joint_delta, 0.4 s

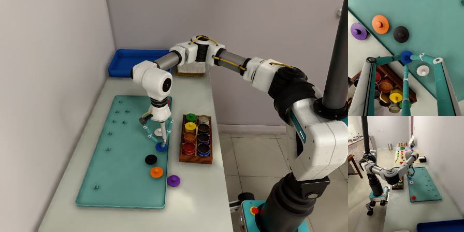R joints 106 45 -85 103 -88 96 -52, 553 -137 49, 0 0 -100, 33 -94 0, 30, tips 0 -22 199, 18 11 200, -19 11 199. Torso joints 169. Base. Camera 482 488 753, 2 -74 -67, -100 -3 0

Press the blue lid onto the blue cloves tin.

R483501493503484484500497t500502501i499499500m501499500 B500500500
